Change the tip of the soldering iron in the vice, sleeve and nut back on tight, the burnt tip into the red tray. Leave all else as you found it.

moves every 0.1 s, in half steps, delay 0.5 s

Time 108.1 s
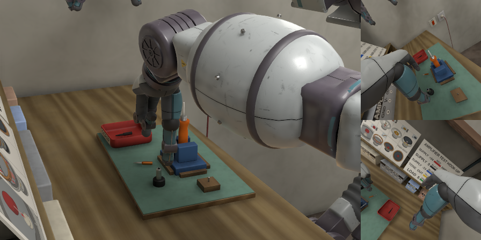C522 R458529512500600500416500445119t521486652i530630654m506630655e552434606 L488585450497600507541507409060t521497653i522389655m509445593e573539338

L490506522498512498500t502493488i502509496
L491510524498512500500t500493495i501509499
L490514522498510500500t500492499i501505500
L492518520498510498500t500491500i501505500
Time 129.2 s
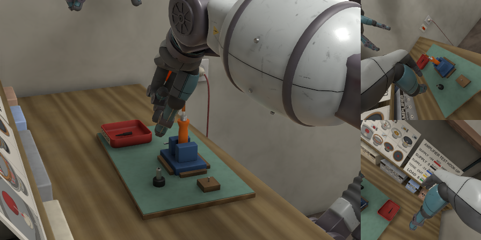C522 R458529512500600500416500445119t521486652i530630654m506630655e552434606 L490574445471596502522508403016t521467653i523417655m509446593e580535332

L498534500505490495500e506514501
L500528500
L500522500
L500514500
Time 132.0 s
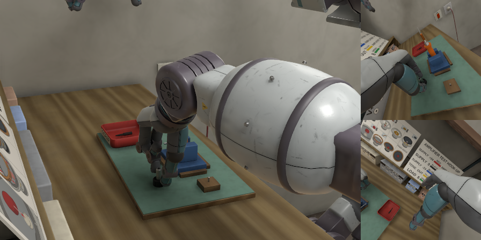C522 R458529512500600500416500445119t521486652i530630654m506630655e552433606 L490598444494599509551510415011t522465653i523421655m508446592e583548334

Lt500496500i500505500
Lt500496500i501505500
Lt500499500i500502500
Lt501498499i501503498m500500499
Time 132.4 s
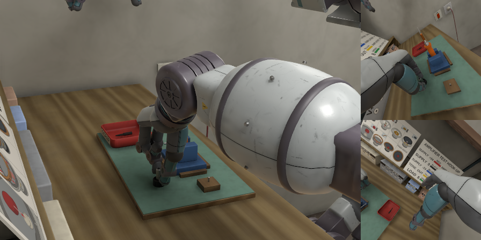C522 R458529512500600500416500445119t521486652i530630654m506630655e552433606 L490598444494599509551510415004t521461653i524426655m508446593e583548334

Lt501494498i501506497m500501496
Li501506498
Lm500500496
Lt501494498m500500496
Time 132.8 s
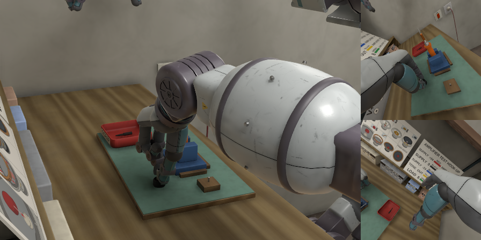C522 R458529512500600500416500445119t521486652i530630654m506630655e552433606 L490598444494599509551510415000t521457653i524430655m508446593e583548334

Li501506498m500500496
Lt501493498m500500496
Li501507498m500500496
L500498500m500500496
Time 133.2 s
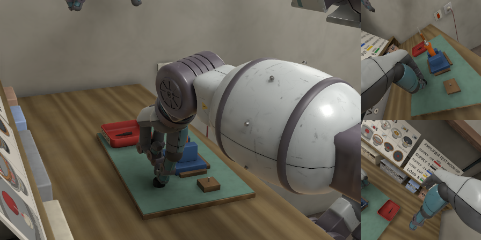C522 R458529512500600500416500445119t521486652i530630654m506630655e552433606 L490598444494599509551510415000t521457653i525432654m508447589e583548334

L500490500m500500496
L500478500t501492498m500499497
L500458500i501508497e493472495
L500440500m500498499e491462494
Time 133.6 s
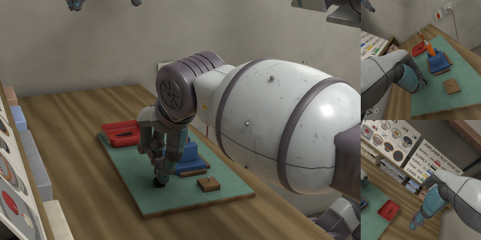C522 R458529512500600500416500445119t521486652i530630654m506630655e552433606 L490598444494599509551510415000t521456652i525432655m508446585e583548334

L500420500e489456494
L500406500t501491498e489452494
L500400498e487446497
L500400502t502490497e485446499
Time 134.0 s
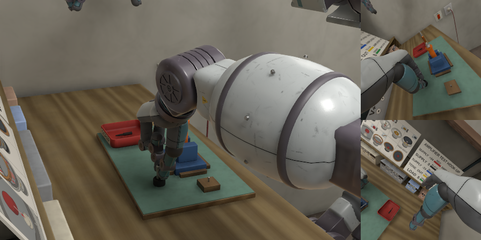C522 R458529512500600500416500445119t521486652i530630654m506630655e552433606 L491595444494599509552510415000t521456652i525432655m508446580e582547334

L504404509i501509497e484448501
L511410522e479448507
L522432546t502490497i502510497
L533456569
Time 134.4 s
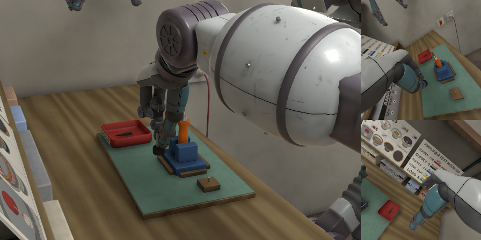C522 R458529512500600500416500445119t521486652i530630654m506630655e552434606 L490577444494599509552511415000t521456653i525432654m508444579e580538333

L537480576
L532494571
L526508554e474492520
L518516537
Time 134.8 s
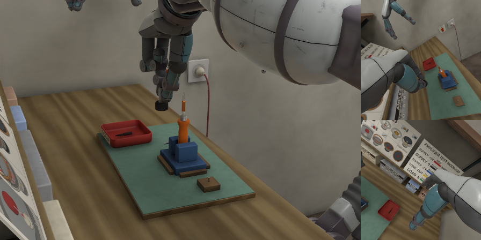C522 R458529512500600500416500445119t521486652i530630654m506630655e552434606 L492556447494599509552511415000t521455653i525432655m508444579e577526333

L510516518
L504514507
L500508500
L500504500
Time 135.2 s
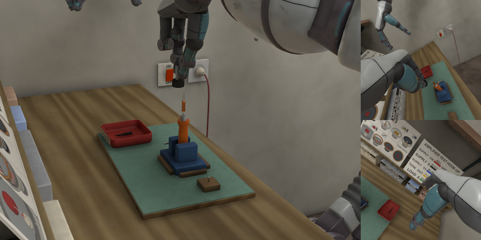C522 R458529512500600500416500445119t521486652i530630654m506630655e552434606 L499553463494599508552510415000t521455653i525432655m508444579e570522337

hold
hold
hold
hold
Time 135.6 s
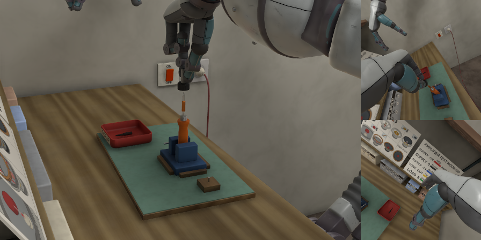C522 R458529512500600500416500445119t521486652i530630654m506630655e552433606 L501556466494599509552510415000t521455653i525432655m508444579e567522339

hold
L500506502
L501514504
L501522504
L500526502
L500526500
L500522500
L500514500t503490497i501510496
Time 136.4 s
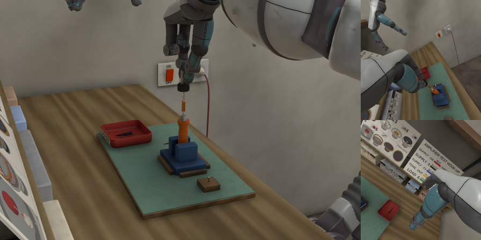C522 R458529512500600500416500445119t521486652i530630654m506630655e552433606 L501557467494599509552511415000t521455653i525432655m508444579e567523339

hold
hold
hold
hold
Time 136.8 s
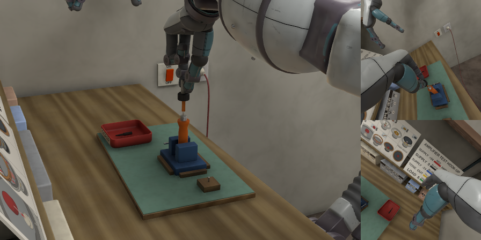C522 R458529512500600500416500445119t521486652i530630654m506630655e552433606 L501562467494599509552510415000t521455653i525432655m508444579e568527339

L500502500
L500506500
L500510500
L500512500
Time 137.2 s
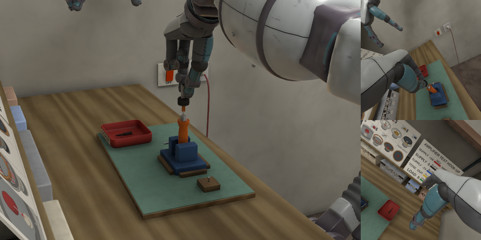C522 R458529512500600500416500445119t521486652i530630654m506630655e552433606 L501564467494599509552510415000t522456653i525432654m508444579e568528339

L500512500
L500510500
L500510500
L500510500e500498500
L500512500
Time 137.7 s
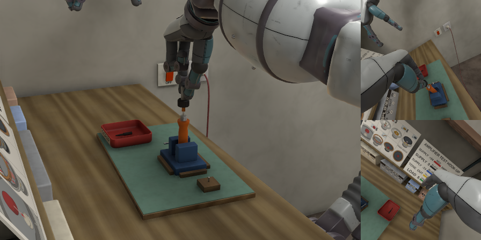C522 R458529512500600500416500445119t521486652i530630654m506630655e552433606 L501565467494599509552510415000t522456653i525432654m508444579e568529340

L500510500
L500512500
L500512500
L500512500
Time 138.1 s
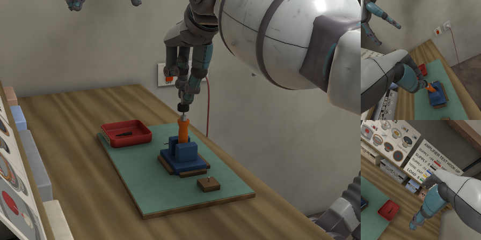C522 R458529512500600500416500445119t521486652i530630654m506630655e552433606 L501567467494599509552510415000t522456653i525432654m508444579e568530340

L500510500
L500510500
L500510500
L500498500
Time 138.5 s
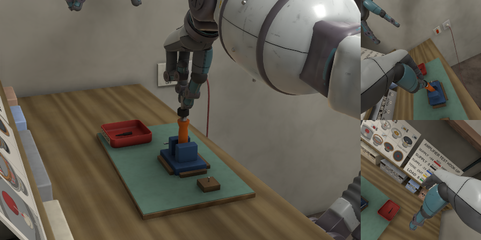C522 R458529512500600500416500445119t521486652i530630654m506630655e552434606 L501570467494599509552510415000t522456653i525432654m508444579e568531339

hold
hold
hold
hold
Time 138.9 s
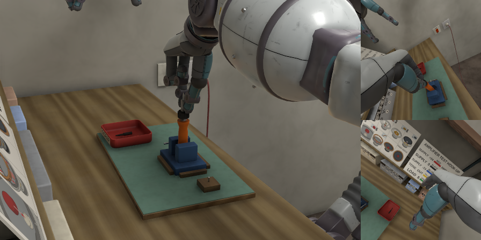C522 R458529512500600500416500445119t521486652i530630654m506630655e552434606 L501572467494599509552511415000t522455653i525432654m508444579e569532339

hold
Lt501494498i501506498
L500502500500498500500t500499500i500501500
L500500500t500501500i500499500
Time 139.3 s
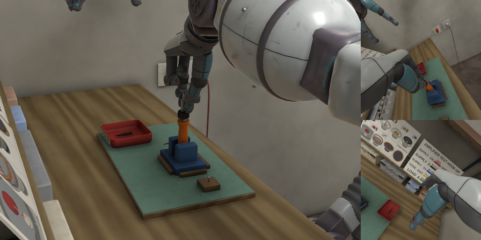C522 R458529512500600500416500445119t521486652i530630654m506630655e552434606 L501571467494599509552510415000t522455653i525432654m508444579e569532339

hold
Lt500501500i500499500
L500500500500500498500i500499500
L500494500497500497500t500504500i499496500
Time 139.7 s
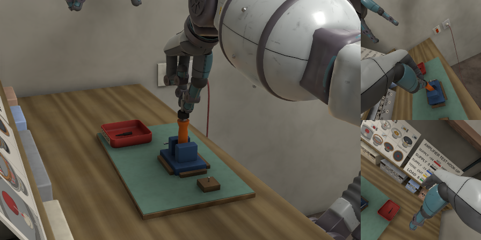C522 R458529512500600500416500445119t521486652i530630654m506630655e552434606 L501571467494599509552510415000t522456653i525432654m508444579e569532339

L498486502493500495500t500508500i498489499m500499504
L501476504491500496500t500510500i498488500m500502508
L501470506493500495500t500507500m500504507
L501474504493500495500t500503500m500501507
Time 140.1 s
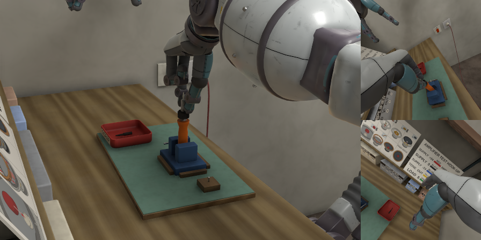C522 R458529512500600500416500445119t521486652i530630654m506630655e552434606 L501571467494599509552510415000t522458653i525430655m508444579e569532339

L500482502493500495500m500500506
L500492500495500497500i500499500m500498504
L500498500498500498500m500500503
hold
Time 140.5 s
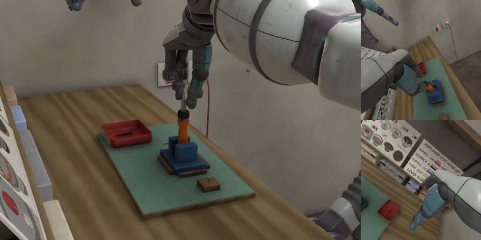C522 R458529512500600500416500445119t521486652i530630654m506630655e552434606 L501568467497600504553505415014t522466653i523419654m509445585e566528341

Lm500500501
hold
Lt499504501i500493501m500500505
Lt499518503i500479503m499495525
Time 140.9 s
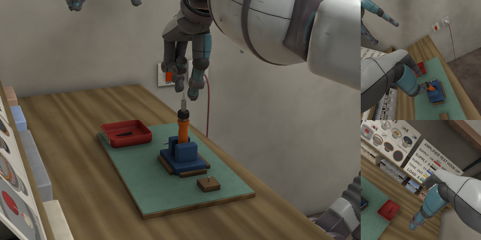C522 R458529512500600500416500445119t521486652i530630654m506630655e552434606 L501564468500600500553500415016t522468653i523417655m509446591e563523343

Lt500532502i507464501m498469551
Lt501535499i508465498m499437552
Lt501528496i507477496m500434532
Li505490497m503456509
Lm502481500
hold
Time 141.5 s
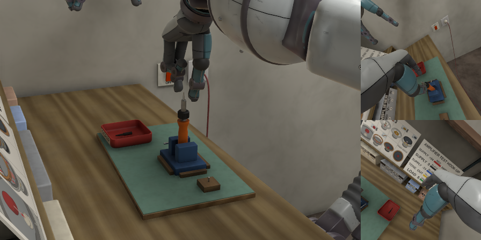C522 R458529512500600500416500445119t521486652i530630654m506630655e552434606 L502565468500600500553500415027t521474654i523407657m509446602e563523343

hold
hold
L499504496500486500500t500495501i501498499m500501500
L499508494500474500500t500491501i501501499m500505500
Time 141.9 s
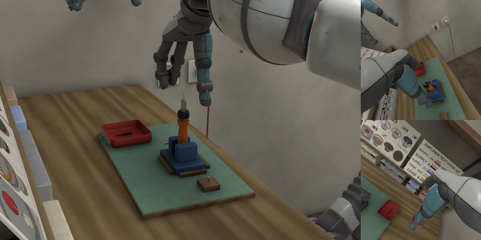C522 R458529512500600500416500445119t521486652i530630654m506630655e552434606 L502565468500600500553500415117t522511653i531372654m508376655e563523343

L501510494500470500500t500489501i501504499m500508500e505492495
L501512496500470500500t499490500i500505498m500510500
L500512498500468500500t499490500i500505498m500510500
L500512500500468500500t500490500i500506499m500510500
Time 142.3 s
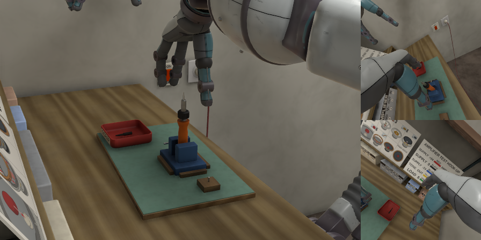C522 R458529512500600500416500445119t521486652i530630654m506630655e552434606 L501565468500600500554500416119t522513652i533375655m509370654e563523343

L500512500498470500500t500489500i500508500m500511500
L502514500498470500500t500489500i500510500m500511500
L502514502500470502500t500489500i500510500m500511500
L500514502500470502500t500490500i500510500m500511500e487504515
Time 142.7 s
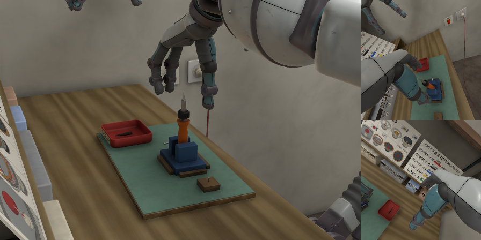C522 R458529512500600500416500445119t521486652i530630654m506630655e552434606 L501567466501600500571500430098t522500653i533383655m509380654e564522342

L500512500498470500500t500491500i500510500m500511500
L500512500498470500500t500492500i500511500m500511500
L500514500500470500500t500492500i500511500m500510500
L500512502500470500500t500498500i500506500m500505500
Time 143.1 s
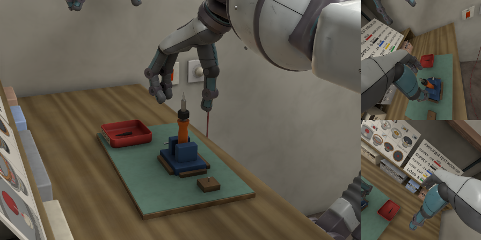C522 R458529512500600500416500445119t521486652i530630654m506630655e552434606 L502569466501600500584499446076t521488653i533391654m509392654e562524344

L500512502498468500500t500498500i500504500m500504500
L500514502498468500500t500501500i501500500m501500500e475504526
L500514502498470500500t500497500i500502500m500502500e476502523
L500512500498470500500t500499500i500501500e477506525
